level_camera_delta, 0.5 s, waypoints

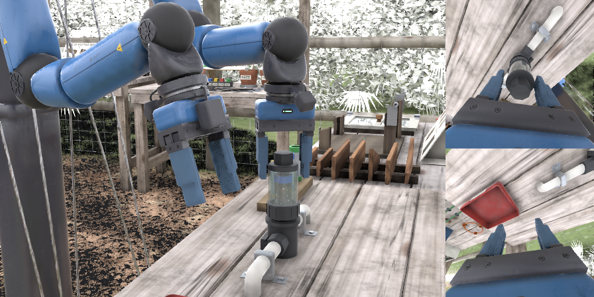R -17 217 731, 26 94 -22, 64 0 77, 63. L 103 249 953, 0 100 0, -100 0 -9, 64. Base. Camera 402, 0 21 98, 100 1 0

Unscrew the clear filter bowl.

R500500500 L500500500500622500500 B500500500
